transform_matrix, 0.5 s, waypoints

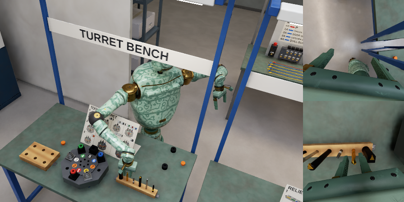R 425 -433 95, -1 -1 -100, -68 -74 1, 30. L 338 368 330, 31 11 -94, 30 -95 -1, 110. Base. Camera 1318 -885 1511, -65 43 -63, 50 86 7
right matrix: 0.738 -0.675 -0.006 0.425 -0.675 -0.738 -0.008 -0.433 0.001 0.009 -1.000 0.095; gripper: 0.030
left matrix: 0.903 0.299 0.309 0.338 0.279 -0.954 0.108 0.368 0.327 -0.011 -0.945 0.330; gripper: 0.110
base: 0.000 0.000 0.000

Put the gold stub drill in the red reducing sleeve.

right matrix: 0.738 -0.675 0.000 0.425 -0.675 -0.738 -0.007 -0.433 0.005 0.005 -1.000 0.074
